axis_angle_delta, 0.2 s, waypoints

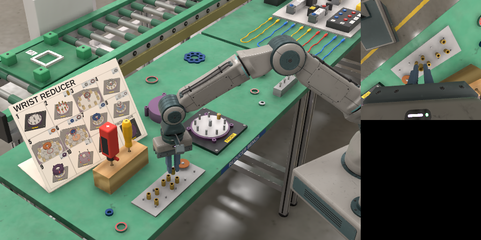R 341 556 85, 0 0 -100, 17 98 0, 13. Base. Camera -707 1140 1152, 70 -41 -59, -51 -86 0

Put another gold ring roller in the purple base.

position: 3.3 -3.9 1.7; rotation: -0.76 0.59 -0.26 0.2; gripper: 0.0
base: 0.0 0.0 0.0
